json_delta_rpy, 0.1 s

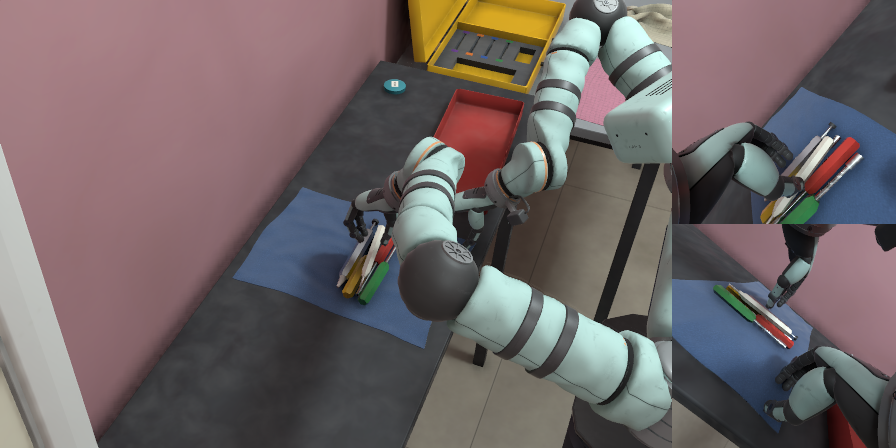R 473 -99 14, 4 14 -99, 100 -4 4, 24, tips 13 21 104, 18 58 105, 3 58 105. L 588 -10 57, -3 0 -100, -100 3 3, 24, tips 13 -21 105, 18 -57 106, 3 -58 106. Base. Camera 256 923 978, 29 -68 -67, -92 -40 1

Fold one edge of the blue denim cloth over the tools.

{"left": {"position": {"x": -10.2, "y": 10.9, "z": 9.2}, "rotation": {"roll": -0.9, "pitch": -0.4, "yaw": 0.0}, "middle": {"middle_x": 0.0, "middle_y": 0.5, "middle_z": -1.0}}}
